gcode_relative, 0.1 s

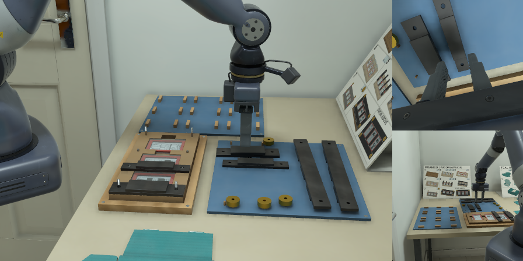R 504 -214 67, -1 0 -100, -58 -81 0, 32. Base. Camera -37 -962 480, 46 80 -40, 86 -50 -2

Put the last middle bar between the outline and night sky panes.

G91 G1 X1.4 Y-1.0 Z-2.2
